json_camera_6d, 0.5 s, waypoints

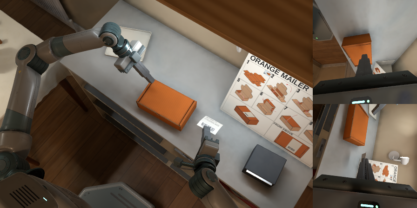R 180 96 1126, 16 -52 84, 26 -80 -55, 0. L -24 -100 1279, 55 59 59, 54 -79 28, 0. Base. Camera 1263, -9 -39 -92
{"right": {"position": [0.180, 0.096, 1.126], "rotation": [-0.953, -0.304, -0.008, 0.259, -0.796, -0.548], "gripper": 0.000}, "left": {"position": [-0.024, -0.100, 1.279], "rotation": [-0.631, -0.167, 0.757, 0.542, -0.793, 0.277], "gripper": 0.000}, "base": [0.000, 0.000, 0.000]}

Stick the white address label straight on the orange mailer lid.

{"right": {"position": [0.037, -0.027, 1.194], "rotation": [-0.950, -0.312, -0.006, 0.263, -0.792, -0.550], "gripper": 0.000}, "left": {"position": [-0.025, -0.101, 1.279], "rotation": [-0.631, -0.166, 0.758, 0.542, -0.793, 0.277], "gripper": 0.000}, "base": [0.000, 0.000, 0.000]}
